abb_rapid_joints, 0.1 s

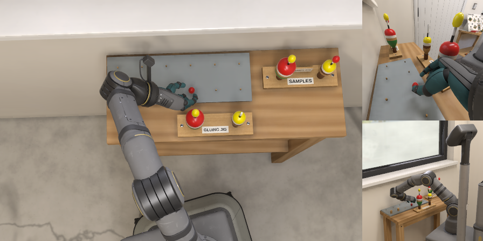R joints -14 39 -6 86 137 -87 8, 494 -92 50, 34 -58 -74, -87 -50 0, 18, tips 13 18 104, 13 60 105, 5 37 62. Torso joints 443. Camera 187 6 1318, 18 -5 -98, -27 -96 -1
MoveAbsJ [-14.0,38.6,-5.9,85.9,137.4,-87.0,8.1], vmax, fine, tool0;
g_MoveTo 17.8;
Set_thumb [12.6,18.1,104.4];
Set_index [13.1,60.3,105.2];
Set_middle [5.4,36.6,62.4];
Set_torso [443.5];

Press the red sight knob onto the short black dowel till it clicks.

MoveAbsJ [-13.8,39.0,-5.9,85.9,137.4,-86.7,8.2], vmax, fine, tool0;
g_MoveTo 17.9;
Set_thumb [12.8,17.9,104.4];
Set_index [12.5,60.5,105.2];
Set_middle [5.1,36.6,62.4];
